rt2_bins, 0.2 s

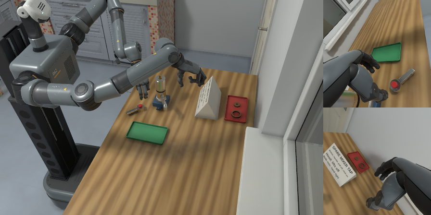R 724 15 293, 2 -3 -100, 94 34 1, 60, tips 17 8 123, 27 85 124, 6 85 125, -13 40 67. L 457 103 122, 0 1 -100, -57 82 1, 59, tips 17 -9 124, 27 -85 125, 6 -84 125, -13 -40 66. Base. Camera 840 -940 1077, -18 69 -70, 98 22 -4

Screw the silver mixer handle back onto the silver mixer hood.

0 128 127 128 128 128 128 96 128 128 128 128 128 128 128 128 128 128 128 128 124 124 100 127 129 133 98 128 128 128 128 128 128 128 128 128 128 128 128 128 128 128
